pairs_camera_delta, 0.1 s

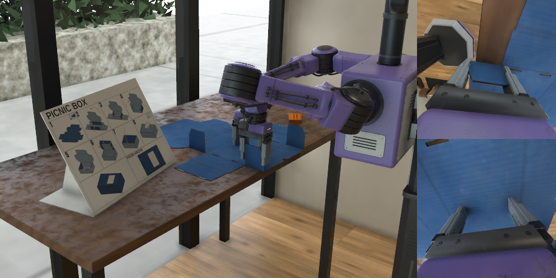R 139 22 1829, 0 94 35, 77 23 -60, 94. L 146 60 1663, 0 94 34, -77 -22 60, 70. Base. Camera 671, 0 -94 -35

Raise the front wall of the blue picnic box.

R: position x=+1 y=+10 z=+4 rotation rx=+0.3 ry=+0.1 rz=-0.2 grip=+1 | L: position x=-4 y=-2 z=+2 rotation rx=-3.8 ry=+1.6 rz=-4.3 grip=-10 | base forward=+0 left=+0 turn_left=+0.0
